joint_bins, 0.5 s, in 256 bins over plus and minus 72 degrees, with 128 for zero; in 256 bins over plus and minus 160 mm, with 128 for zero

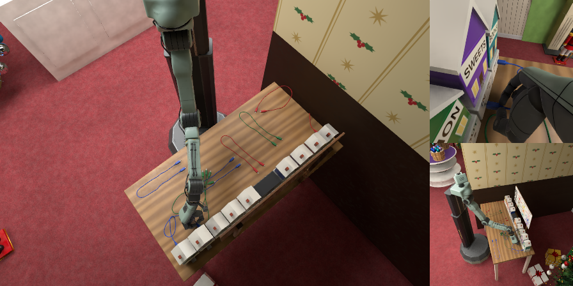R joints -5 25 67 -17 -61 81, 770 33 25, 30 38 -87, 48 -85 -20, 0, tips 22 42 129, 26 67 131, 8 54 76, -13 51 67. Torso joints 708. Base. Camera 920 181 1485, -38 -3 -92, 1 100 -4

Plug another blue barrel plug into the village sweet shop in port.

127 132 122 127 130 130 0 128 128 128 128 128 128 128 128 128 128 128 128 128 128 128 128
